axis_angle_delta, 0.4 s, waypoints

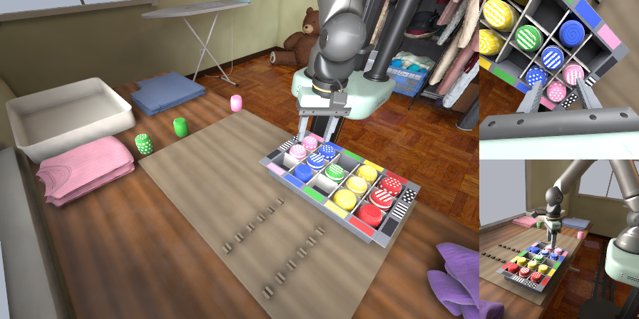R 425 194 117, 0 0 -100, 70 -71 0, 55. Camera 862 387 450, -49 -53 -69, -73 69 -1

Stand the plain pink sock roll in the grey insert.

position: -2.9 -13.9 0.0; rotation: -0.44 0.87 -0.22 0.2
